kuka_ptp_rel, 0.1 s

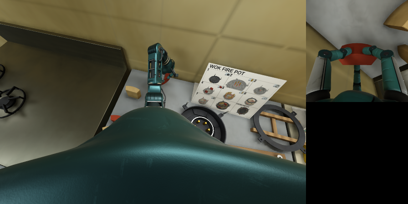R joints 3 37 79 -42 -106 -112, 567 -94 121, -1 -1 -100, -7 100 0, 41, tips 0 -24 149, 22 12 150, -32 18 153. Torso joints 688. Base. Camera 91 -1 760, 41 -1 -91, -2 -100 0

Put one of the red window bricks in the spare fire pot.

PTP_REL {A1 -0.01, A2 -0.09, A3 0.24, A4 0.00, A5 0.13, A6 0.07}
GRIP(25.8)
SET_index({index_x 0.0, index_y 0.0, index_z 1.0})
SET_torso({t1 9.5})
